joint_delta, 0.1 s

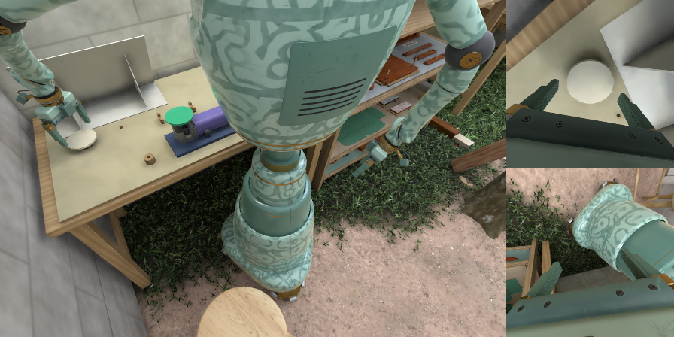R joints -32 40 -36 60 -53 27 -117, -23 -343 644, 11 44 -89, -53 78 32, 110. L joints 63 67 -115 55 129 -48 -131, 334 611 833, 0 -1 -100, 84 -54 1, 110. Torso joints 454. Base. Camera -481 254 1408, 60 -21 -77, -34 -94 -1

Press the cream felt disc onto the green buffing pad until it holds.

L455463520441532508464500 B500500500
